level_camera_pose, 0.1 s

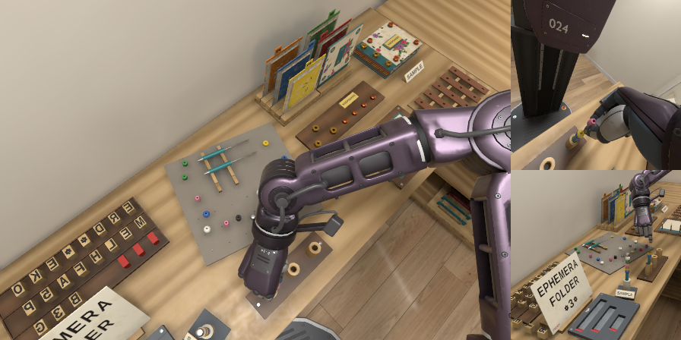R 49 579 63, 19 98 -9, -46 0 -89, 3, tips 13 28 105, 13 49 106, 6 37 57, -8 35 51, -18 33 46. Camera 737, 3 90 43, 100 -3 0
R512645266519598491454500411003t500500500i500500500m500500500r500500500l500500500

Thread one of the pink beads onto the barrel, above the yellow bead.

R512650266519598491454500411000t500507498i501494498r500500501
